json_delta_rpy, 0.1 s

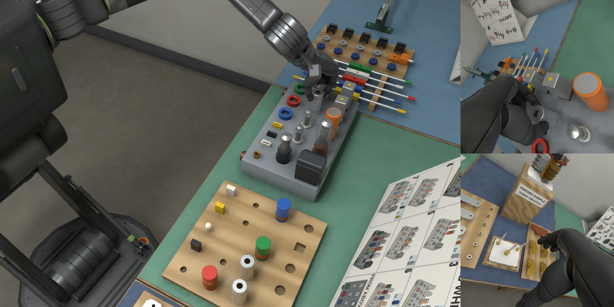R 443 -352 248, 0 0 -100, 98 -19 0, 96, tips 15 -12 123, 21 106 124, 4 106 125, -13 107 122, -28 104 102. L 530 515 98, -2 2 -100, -57 -82 -1, 12, tips 16 -27 124, 16 -63 125, 6 -45 63, -10 -43 56, -22 -42 51. Base. Camera 773 -259 807, -35 54 -77, 84 54 -1

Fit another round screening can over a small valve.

{"left": {"position": {"x": 0.7, "y": 0.8, "z": -1.9}, "grip": 0.00}}
